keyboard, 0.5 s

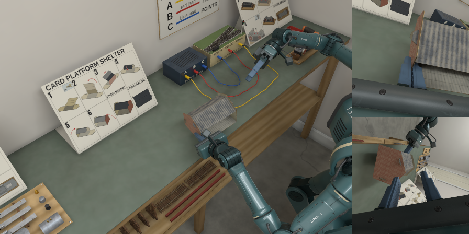R 270 791 997, -63 44 -64, 0 -82 -57, 40. L 68 948 839, -45 36 82, 84 -15 52, 1. Base. Camera 1894, -1 71 70, 100 2 0

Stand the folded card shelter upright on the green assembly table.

R> d10 r13 w11 L> a28 f33 w22 k4 e2 j7 z2
